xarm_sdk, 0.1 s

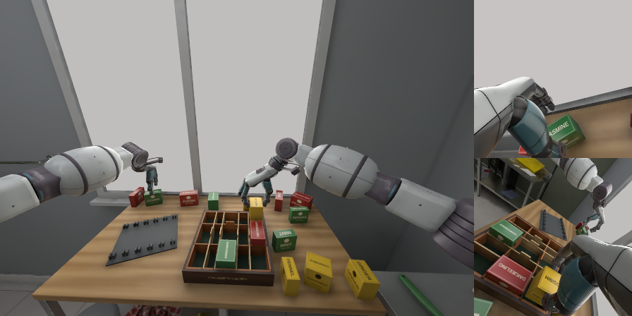R 782 -53 1049, 3 0 -100, 0 100 0, 46, tips 22 24 153, 30 90 154, 6 91 154. L 956 485 1010, -1 1 -100, -93 -36 1, 70, tips 22 -13 153, 30 -103 155, 6 -105 155. Base. Head 2 20. Camera 226 4 1443, 94 4 -34, 4 -100 0
right.set_servo_cartesian([782.1, -53.3, 1049.5, 179.9, 1.5, 179.8])
right.set_gripper_position(332)
right.move_thumb(21.5, 23.6, 153.2)
right.move_index(30.3, 90.1, 154.1)
right.move_middle(5.8, 90.8, 154.2)
left.set_servo_cartesian([956.1, 485.4, 1010.3, 179.7, 0.5, -69.1])
left.set_gripper_position(502)
left.move_thumb(21.5, -13.3, 153.1)
left.move_index(29.9, -103.3, 155.0)
left.move_middle(6.1, -104.6, 154.7)
base.move(0.0, 0.0, 0.0)
head.move(2.2, 19.7)

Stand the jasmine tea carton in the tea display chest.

right.set_servo_cartesian([782.1, -53.3, 1037.5, 179.9, 1.5, 179.8])
right.set_gripper_position(228)
right.move_thumb(22.5, 39.3, 150.3)
right.move_index(30.1, 80.1, 152.1)
right.move_middle(5.9, 85.0, 152.8)
left.set_servo_cartesian([956.1, 485.3, 1010.5, 179.7, 0.5, -69.1])
left.set_gripper_position(476)
left.move_thumb(21.4, -15.0, 153.1)
left.move_index(29.9, -101.6, 155.0)
left.move_middle(6.1, -103.6, 154.7)
base.move(0.1, 0.0, 0.0)
